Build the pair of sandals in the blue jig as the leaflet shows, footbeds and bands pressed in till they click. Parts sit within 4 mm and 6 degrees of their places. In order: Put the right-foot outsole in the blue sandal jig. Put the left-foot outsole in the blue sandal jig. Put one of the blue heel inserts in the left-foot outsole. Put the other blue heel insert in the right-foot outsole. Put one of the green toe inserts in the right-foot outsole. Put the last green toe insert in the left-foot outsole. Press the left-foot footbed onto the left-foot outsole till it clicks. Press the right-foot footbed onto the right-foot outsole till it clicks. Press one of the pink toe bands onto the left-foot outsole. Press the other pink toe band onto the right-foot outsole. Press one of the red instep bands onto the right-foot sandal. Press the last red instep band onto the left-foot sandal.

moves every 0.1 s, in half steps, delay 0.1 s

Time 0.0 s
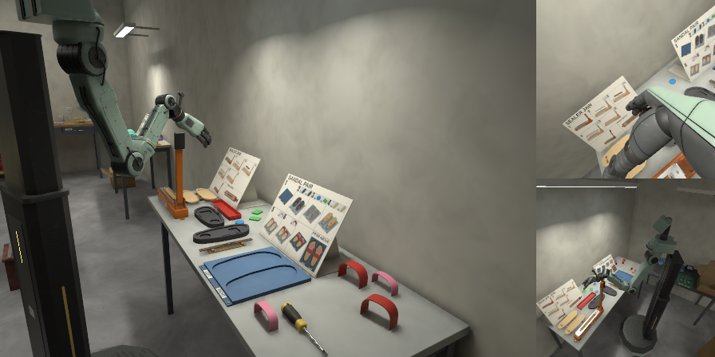C515 R412563681491554584589543482115t519487648i527625649m505626650r484626645e365577575

hold
R500488500
R500472500
R500462500
R500462500
R500476500
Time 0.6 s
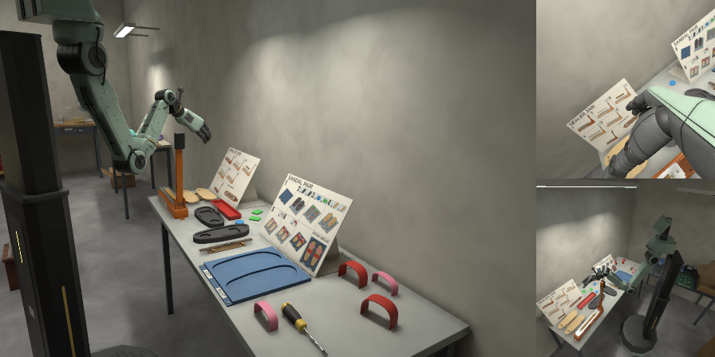C515 R412556681491554584589543482115t519487648i527625649m505626650r484626645e366576578

R500488500
hold
R500500500
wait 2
Ri501500500m501500500r500488501
Ri502500500m502500500r500451492
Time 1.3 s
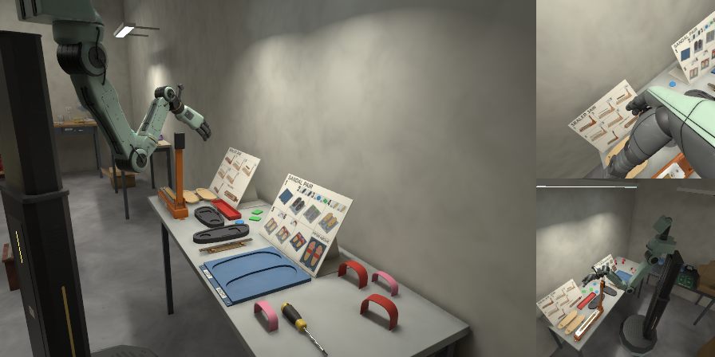C515 R412554681491554584589543482115t519487648i527625649m505626650r484626645e367575580

Ri503500500m502500500r501430465
Rm502500500r503441438
Rr502472445
hold
Rr501500491
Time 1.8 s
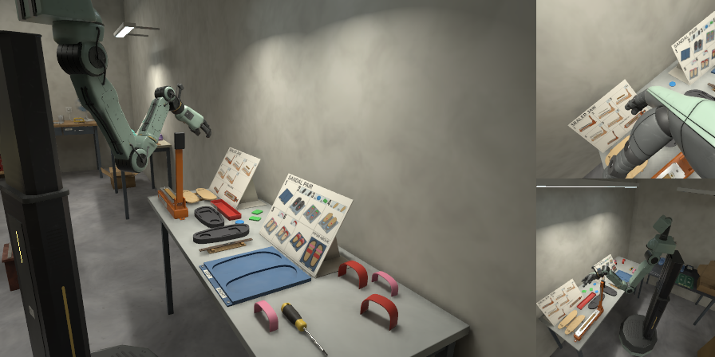C515 R412554681491554584589543482115t519487647i530625649m508626650r486548584e367575580

Ri500498501
R506490492t500502501m500499500
R515476479t500506501i500496501m500497500r500500498
R526476460t500501500i501500500m500498500r499500500
R538488442t500501500i500501500
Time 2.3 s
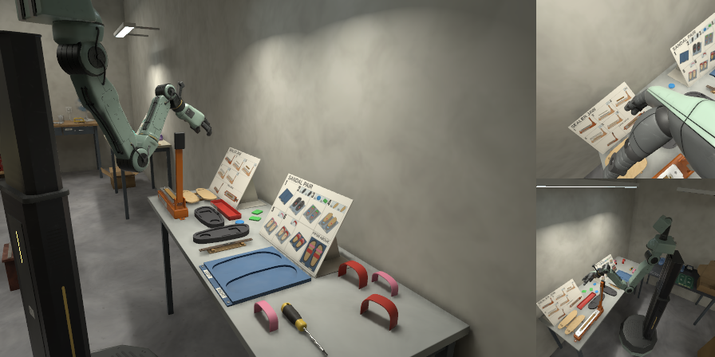C515 R414551677491554584589543482114t520490648i530621650m508624650r487548579e368575581

R549508429499500502500t500499500r500500501
R552530424
R551546426496500501500
R548556431496502501500
R544562434496508499500
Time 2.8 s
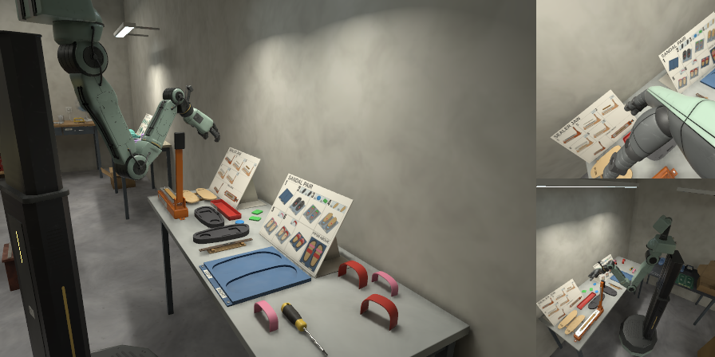C515 R428557658490556583588543481115t520489648i530622650m508624650r487548580e371578568

R541566435493514496500
R535570437490520492500
R531574440489524490500
R528576441489526489500
R526576441489528489500
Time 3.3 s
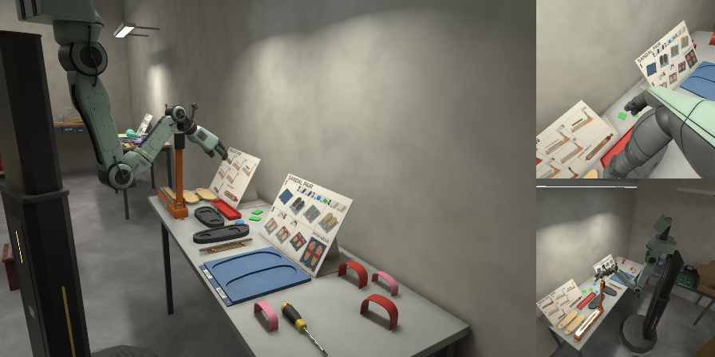C515 R439579638509563578585535462115t520489648i530622650m508624650r487548580e359584549

R522578444487530489500
R520580445487530489500
R516582446487528489500
R515582448487528489500
R513582449484528494500
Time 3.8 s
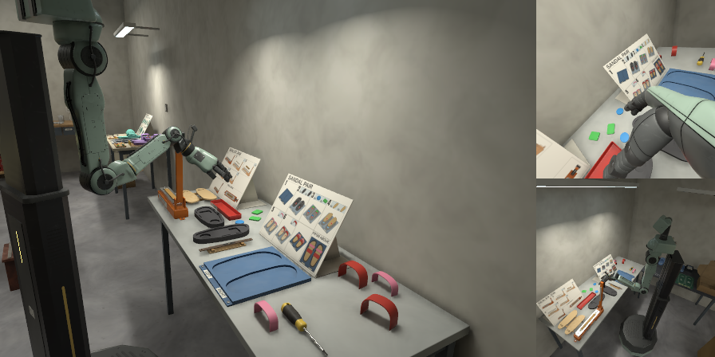C515 R446602622534569564574521437115t520489648i530622650m508624650r487548580e350585539

R509582450479528499500
R508580454474526505500
R509578458473524509500
R507578459474522511500
R506578459473520516500
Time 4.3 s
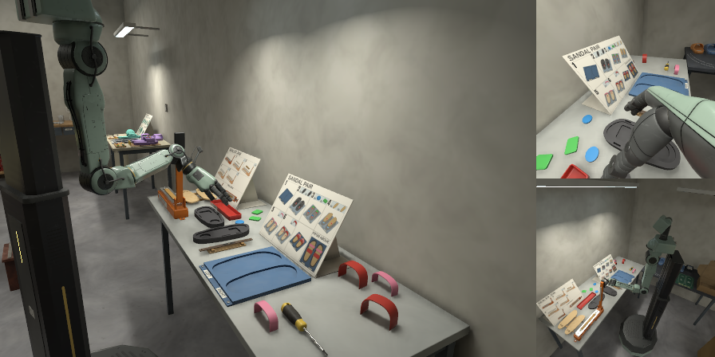C515 R449623609543581540558509419115t520489648i530622650m508624650r487548580e351585540

R507582463476516517500
R509586462479512514500
R507578471486508510500
R506562484
R504538493
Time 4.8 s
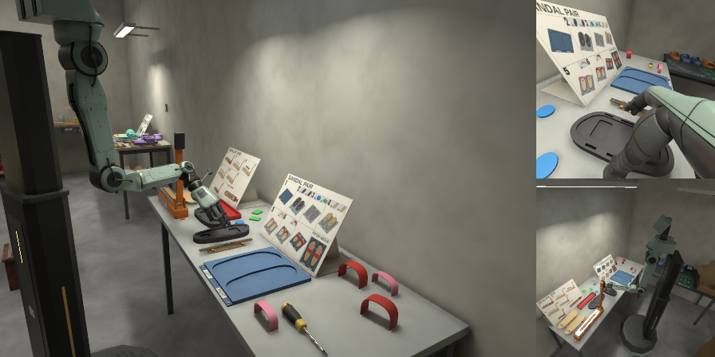C515 R450646599536591520548500412115t520489648i530622650m508624650r487548580e357584547

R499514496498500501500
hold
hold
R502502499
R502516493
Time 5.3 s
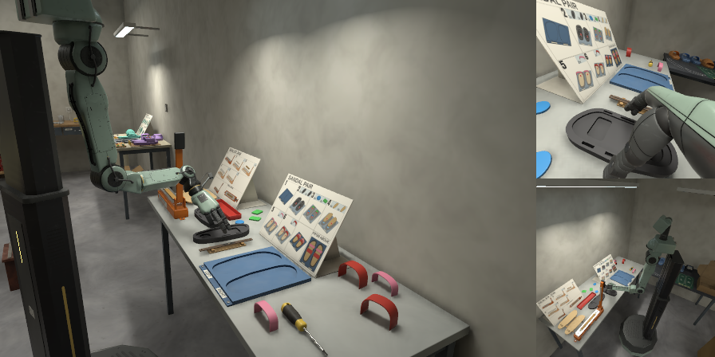C515 R451649598536591519548500412115t520489648i530622650m508624650r487548580e358584547

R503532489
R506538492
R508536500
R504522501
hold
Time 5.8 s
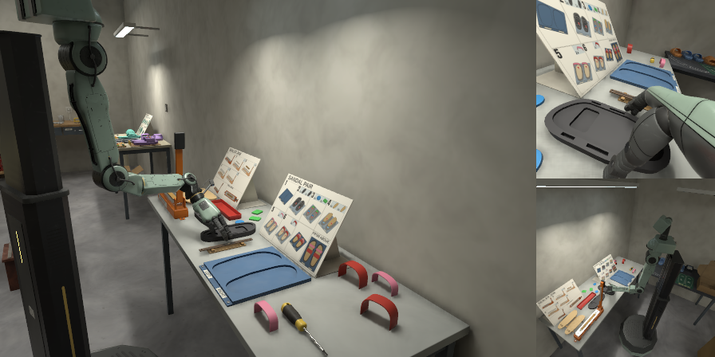C515 R452658597536591519548500412115t520489648i530622650m508624650r487548580e359584548

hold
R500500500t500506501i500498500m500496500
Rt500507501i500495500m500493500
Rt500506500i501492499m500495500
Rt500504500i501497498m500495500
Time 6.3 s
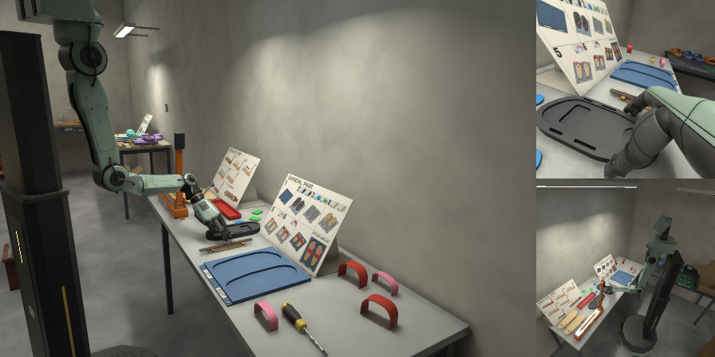C515 R452658597536591519548500412102t519496649i530614652m508619650r487548580e359584549

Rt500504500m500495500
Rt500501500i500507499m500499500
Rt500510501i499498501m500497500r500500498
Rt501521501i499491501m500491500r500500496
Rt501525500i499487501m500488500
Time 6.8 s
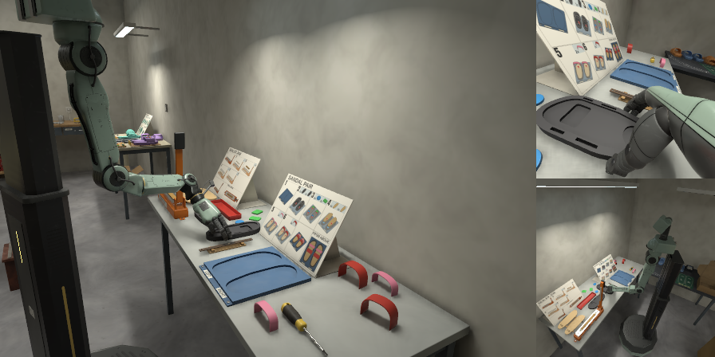C515 R452658597536591519548500412095t519501649i530616650m508615650r487548579e359584549

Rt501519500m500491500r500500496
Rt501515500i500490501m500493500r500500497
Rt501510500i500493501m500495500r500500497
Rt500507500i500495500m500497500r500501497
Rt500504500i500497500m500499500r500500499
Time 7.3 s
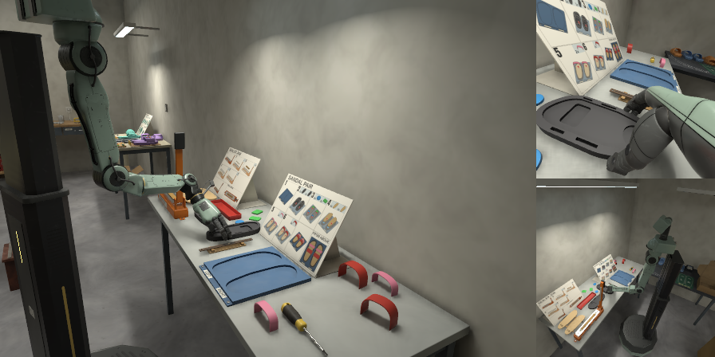C515 R452658597536591519548500412093t519502649i531615650m509613650r487548573e359584549

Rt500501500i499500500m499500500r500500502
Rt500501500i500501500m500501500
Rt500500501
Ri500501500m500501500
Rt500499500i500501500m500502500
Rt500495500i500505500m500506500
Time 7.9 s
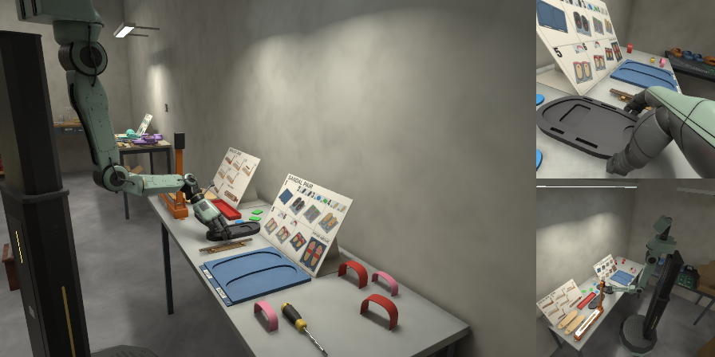C515 R452658597536591519548500412097t519500649i530617650m508614650r487549574e359584549

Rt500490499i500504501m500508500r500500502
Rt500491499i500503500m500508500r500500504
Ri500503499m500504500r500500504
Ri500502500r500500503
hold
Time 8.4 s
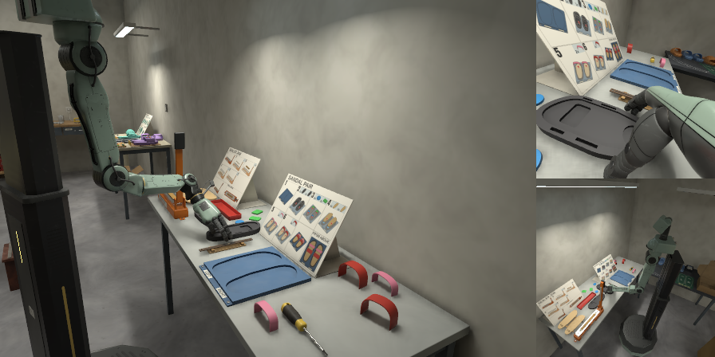C515 R452658597536591519548500412114t519490648i531623649m508623650r487549578e359584549

hold
hold
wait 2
R498488499
R493466496
R490454494
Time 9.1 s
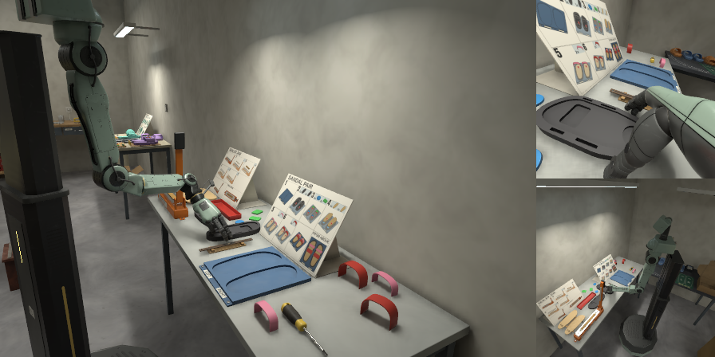C515 R452657597536591519548500412115t519490648i531624650m508623650r487549579e359584548

R490454494
R491466496
hold
hold
hold
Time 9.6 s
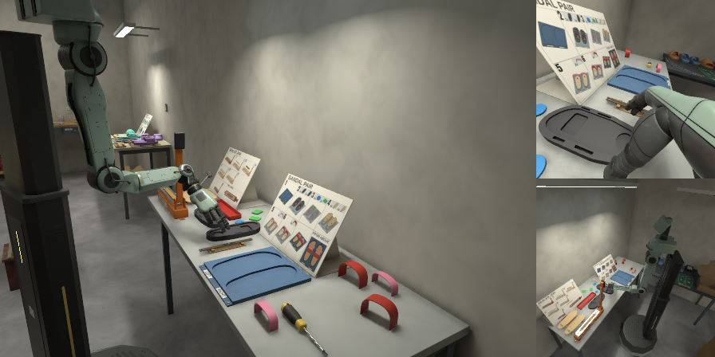C515 R450647595536591519548500412115t519490648i531624650m508623650r487549579e356584545

hold
R504484501503500497500
R512472505504500493500
R524476512
R534488520501498498500
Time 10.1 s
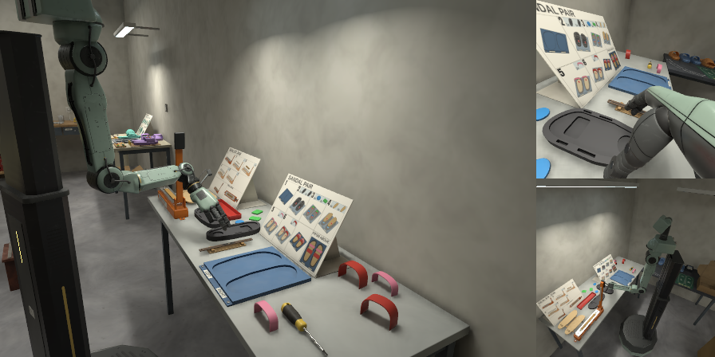C515 R452643596539590521548500412115t519490648i531624650m508623650r487549579e356584546

R542500524
R542512524499498502500
R534520520497498505500
R522524513497498505500
R510514506
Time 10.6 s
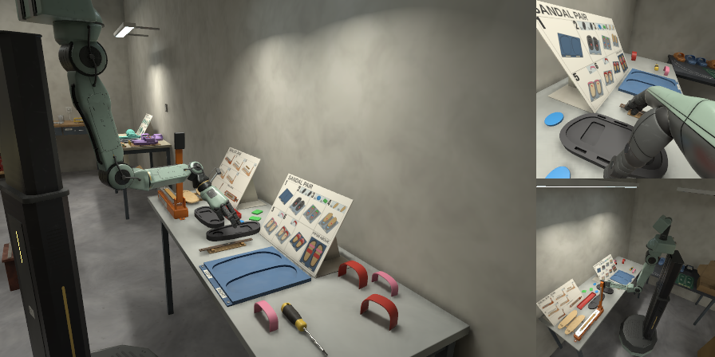C515 R461645602537591521549500413115t519490648i531624650m508623650r487549579e363583553

hold
R500498500500500500500
hold
R501504502
R505526503
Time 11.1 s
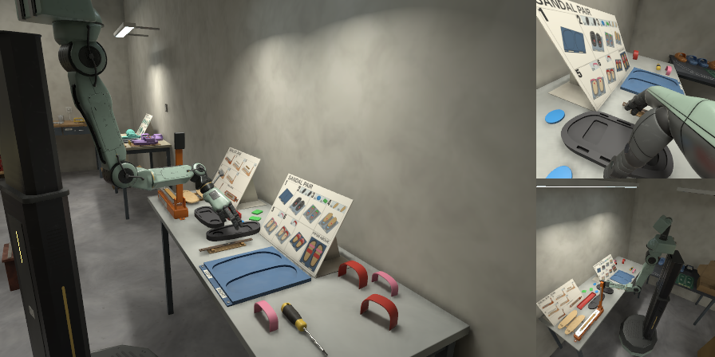C515 R463647603536591520550500413115t519490648i531624650m508623650r487549579e365583554

R507546504498500501500
R507548504
R507538504
R505520503
R500506500
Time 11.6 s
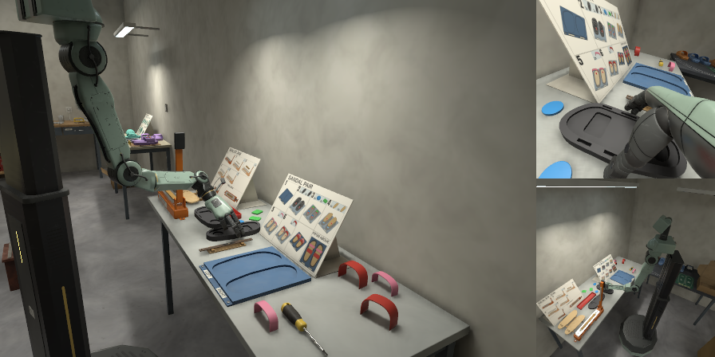C515 R464657604535592519550499413115t519490648i531624650m508623650r487549579e369581558

hold
Rt500504500i500497500m500498500
Rt500508501i500494500m500495500
Ri500494500m500495500
Rt500503500i500494500m500495500
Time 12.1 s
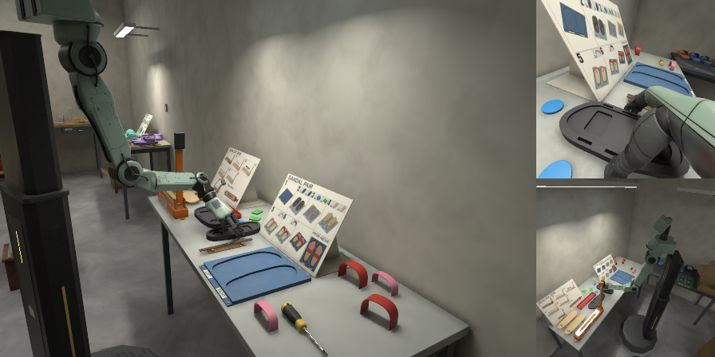C515 R464658604535592519550499413106t519495648i531619650m508620650r487549579e369581558

Rt500501500i500498500m500499500
Rt501512502i500494502m500495501r500500499
Rt501523503i500490502m500491501r500500496
Rt501530502i499485502m499487500
Rr500500496
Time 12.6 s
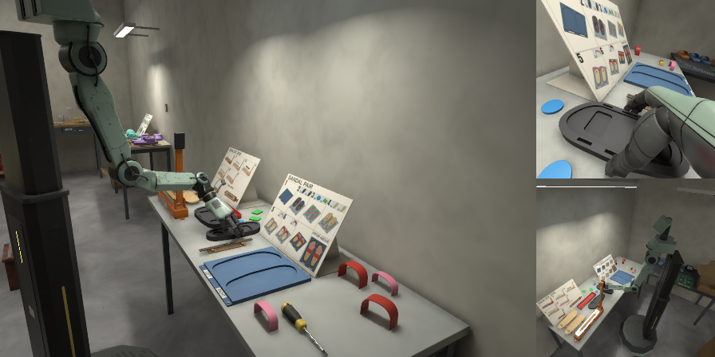C515 R464658604535592519549499413103t519497649i531618650m509618650r487549577e369581558

Rm499487500r500500497
Rr500500497
Rm500487500r500501497
hold
R500496500r500501497
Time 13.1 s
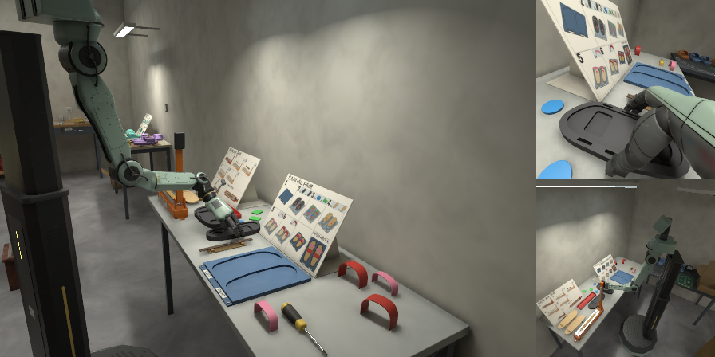C515 R464658604535592519550499413102t519497649i530618650m508618650r487549572e369581558

R500478500
R501458498r500501497
R502442491
R501436481503500497500
R503440458507500488500
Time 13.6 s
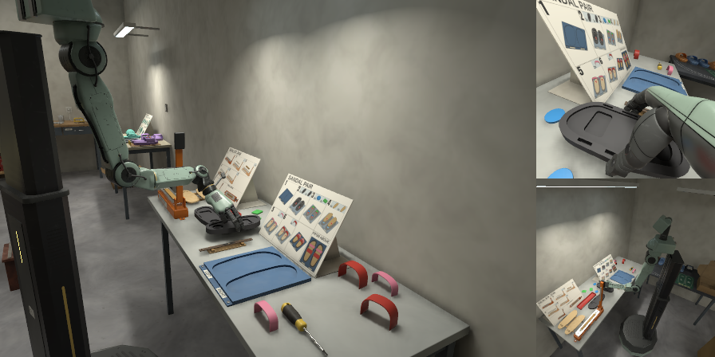C515 R465647603536591520550500413102t519497649i530618650m508618650r487551568e367582556

R509450433511500480500
R516462415514500475500
R522472405515500471500
R527482401515500471500
R534488402514500474500
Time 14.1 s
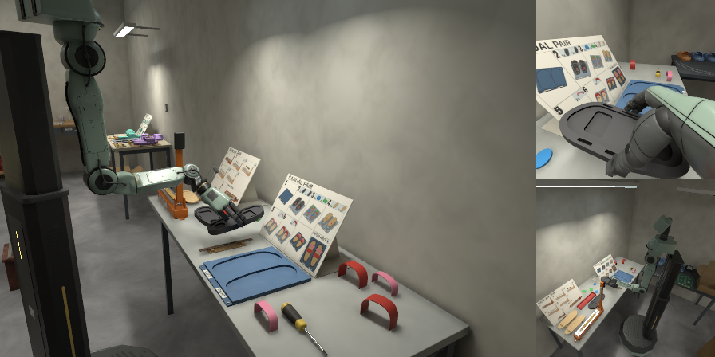C515 R470636582552579531550500414102t519497649i530618650m508618650r487551568e353585541

R538492403508502483500
R540496404
R542500404501504496500
R542506402
R540512402
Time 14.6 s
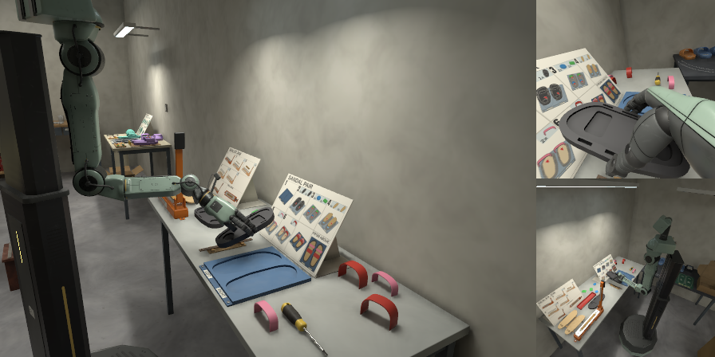C515 R481634555560572535550500413102t519497649i530618650m508618650r487551568e346584538

R538516403497504503500
R538518403492504510500
R539522405487502520500
R537526407484502527500
R535528408483504529500
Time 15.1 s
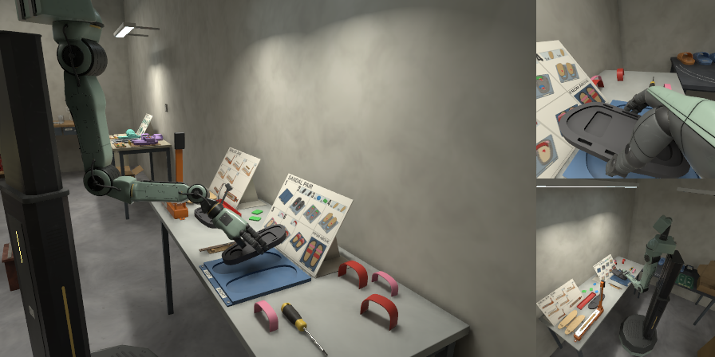C515 R492640526550582529549500413102t519497649i530618650m508618650r487551568e360584539

R533530408483502527500
R530532413486502525500
R522532430492502515500
R514528453
R506516476
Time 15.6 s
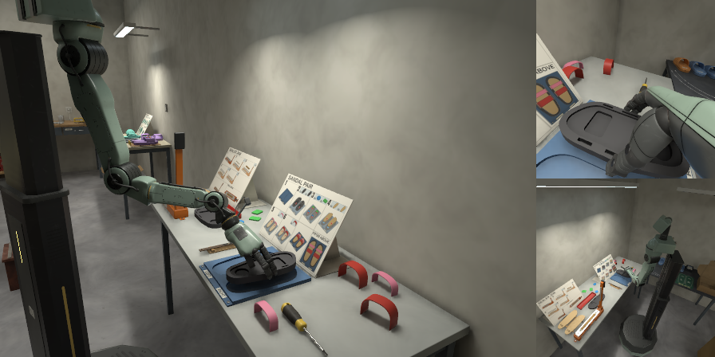C515 R498650505536591520548501412102t519497649i530618650m508618650r487551568e377581534

hold
hold
R501498502498500501500
R500500500
hold
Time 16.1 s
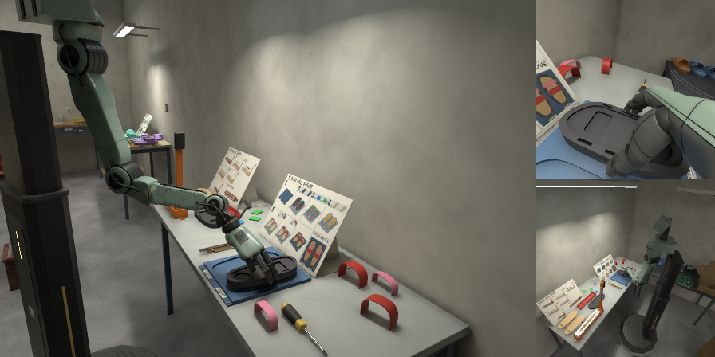C515 R498650504536591519548500412102t519497649i530618650m508618650r487551568e377581534

R499508498498502501500
R499518498
R500522500
R500520500t502521502i499489502m500490501r500501500
Rt501507501i500496501m500497500
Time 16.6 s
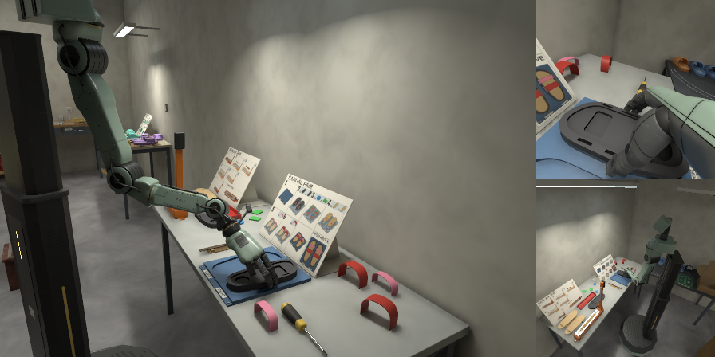C515 R499654504535592518547499412102t519497649i530618650m508618650r487551568e379581534

Rt501500500i500501500m500501500r500499500
R498506501t500499500r500499500
Ri500501500m499501500
Ri500501500m499502500
Rt500499501i500503500m499504501
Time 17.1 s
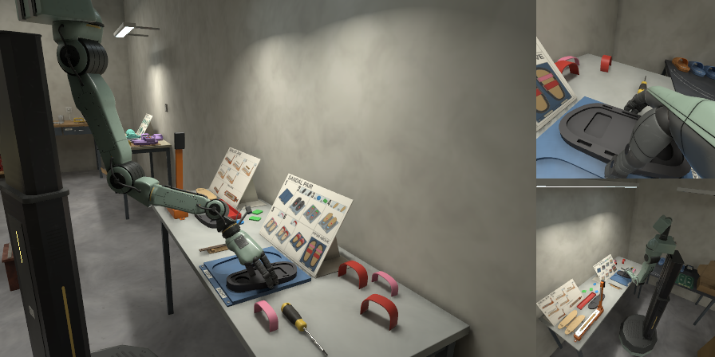C515 R498655504536592518547498412107t519493648i531619650m509619649r487550568e379581534

Rt500496500i500501501m499507501r500499503
Rt500495499i500501501m499507501r500499506
Rt501497499i500502500m499506500r500498508
Rm498504500r500499507
Rm499500499r500499505
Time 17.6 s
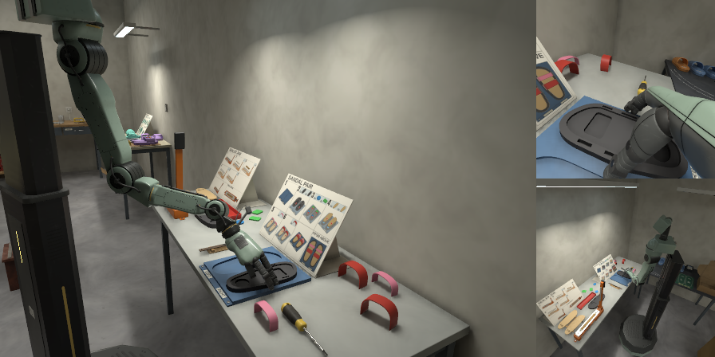C515 R498655504536592518547499412115t519489648i531623650m508626650r487549575e379581534

Rm500498500r500500503
Rr500500502
Rm500497500
R500496500
R501476502
R499454504m500498500
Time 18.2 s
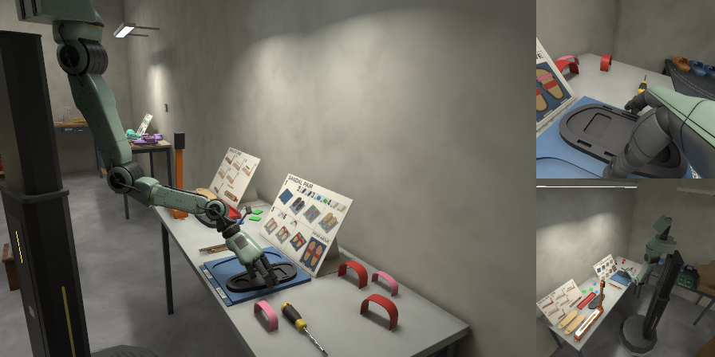C515 R498654504535592518547499412115t520489648i531624650m508625649r487548579e379581534

R493450514
R485458529502498499500
R471466553505496495500m500501500
R460468575508492485500
R453470585513484480500
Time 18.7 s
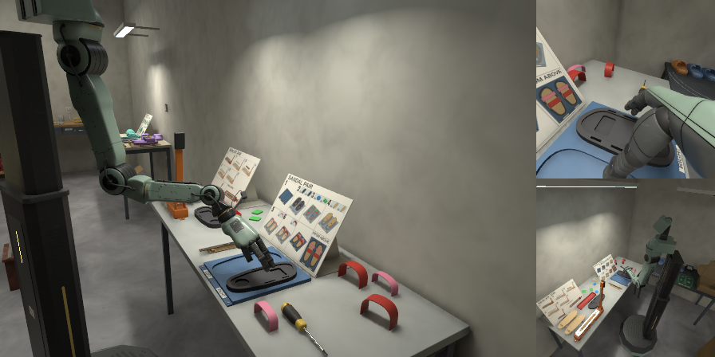C515 R494642513538590521549500413115t520489648i531624650m508624650r487548579e371583537

R451472588517478477500
R455474585516472481500
R456476584511466487500
R459474586506464492500
R459474588503462497500
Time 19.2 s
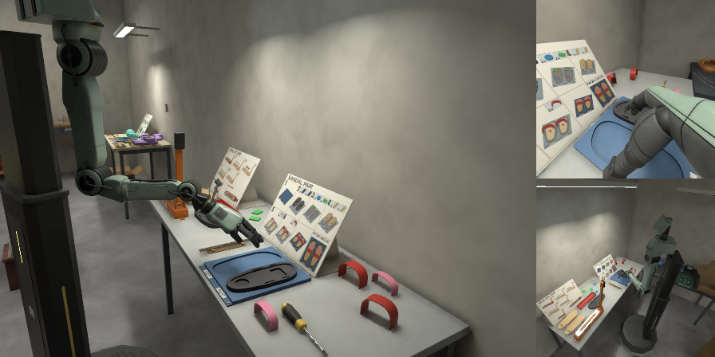C515 R480633540543580542571499430115t520489648i531624650m508624649r487548579e346584540

R459474588504460499500
R459474588502460501500
R460476590502460499500
R460480591502460499500
R460488591502460501500
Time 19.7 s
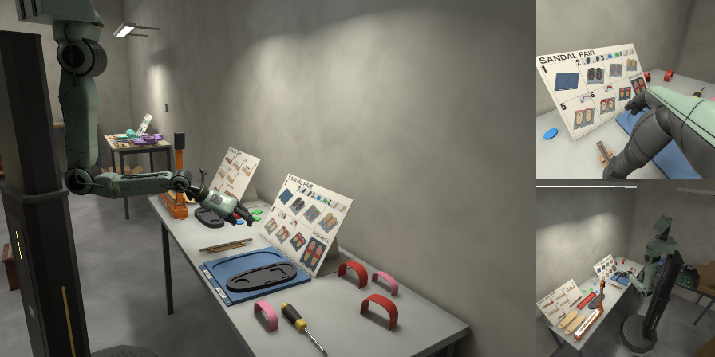C515 R468627565525580555592499460115t520489648i531624650m508624649r487548579e339584539

R461496593502460501500
R461510593502460501500
R460520591502460501500
R462526591502460499500
R462528591502460499500
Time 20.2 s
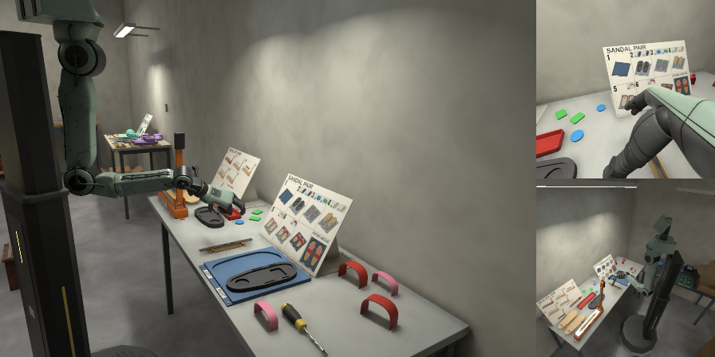C515 R456630591503580560600499496115t520489648i531624650m508624649r487548579e340584537

R460528591502460501500
R460528591502462501500
R460528591498462501500
R462526591493464498500
R461526593486468493500
